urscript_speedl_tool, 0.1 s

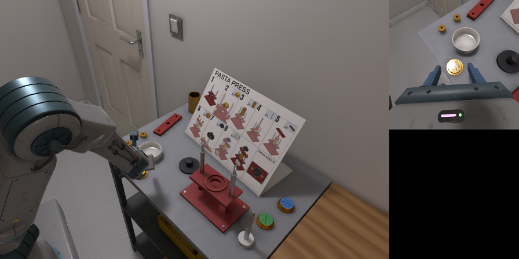R -183 711 642, -12 76 64, 98 -1 19, 66. Camera 1641, 1 65 76, 100 -2 0

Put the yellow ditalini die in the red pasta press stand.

speedl(in_tool([-0.027, -0.009, 0.109, 0.00, 0.00, 0.00]), a=5)
rq_move(107)
